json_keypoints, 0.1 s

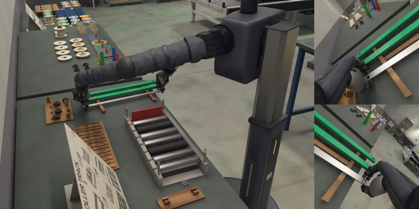R 488 90 26, 0 0 -100, 94 -34 0, 17, tips 15 30 125, 24 62 126, 7 63 126, -10 40 66, -21 39 60. L 630 491 26, 0 0 -100, -94 34 0, 18, tips 15 -30 124, 24 -63 126, 7 -63 126, -10 -41 66, -21 -39 59. Base. Camera -685 1202 830, 64 -59 -49, -68 -73 -2
{"right": {"points": [488.4, 89.5, 146.3, 471.0, 95.9, 26.2, 505.9, 83.4, 26.3], "thumb": [14.6, 30.3, 124.6], "index": [24.3, 61.7, 126.2], "middle": [6.5, 62.9, 125.7], "ring": [-9.9, 40.0, 65.9], "little": [-21.4, 38.7, 59.7]}, "left": {"points": [630.5, 491.1, 145.7, 612.5, 497.3, 25.7, 648.0, 484.6, 25.6], "thumb": [15.2, -30.2, 124.5], "index": [23.7, -62.8, 125.7], "middle": [6.5, -63.0, 125.6], "ring": [-9.8, -40.8, 66.3], "little": [-21.0, -39.4, 59.4]}, "base": [0.0, 0.0, 0.000]}

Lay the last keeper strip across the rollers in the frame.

{"right": {"points": [488.2, 89.4, 146.6, 478.7, 93.0, 26.6, 498.0, 86.1, 26.6], "thumb": [15.1, 32.8, 124.6], "index": [23.2, 58.1, 125.8], "middle": [6.5, 56.9, 125.7], "ring": [-9.9, 39.9, 65.8], "little": [-21.2, 38.6, 59.8]}, "left": {"points": [630.4, 491.1, 145.8, 620.6, 494.4, 25.9, 639.7, 487.6, 25.8], "thumb": [15.2, -32.1, 124.0], "index": [23.6, -58.1, 125.7], "middle": [6.5, -58.4, 125.5], "ring": [-9.9, -40.8, 66.4], "little": [-20.7, -39.4, 59.4]}, "base": [0.1, 0.0, 0.000]}
